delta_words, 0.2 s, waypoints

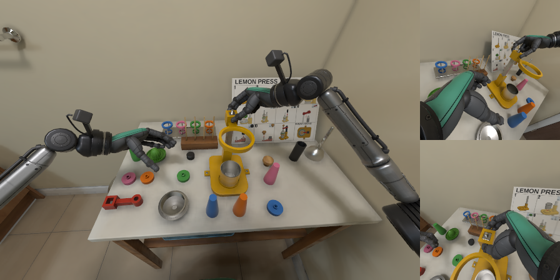R 77 270 408, -65 75 -6, -7 2 100, 30, tips 15 24 124, 23 68 126, 6 69 125, -10 43 55, -22 42 51. L -131 335 298, 79 57 -23, -27 -2 -96, 88, tips 16 5 125, 21 -97 126, 4 -98 126, -12 -99 122, -27 -97 106. Base. Camera 522, 1 68 73, 100 -1 0

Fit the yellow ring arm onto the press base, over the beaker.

R right 1 down 65 tipaway 0 close 14t505536486i497481494m500483493r500500500l501500500 L right 1 tipaway 0 open 1t500500500m500500500r500500500l500498500 B500500500
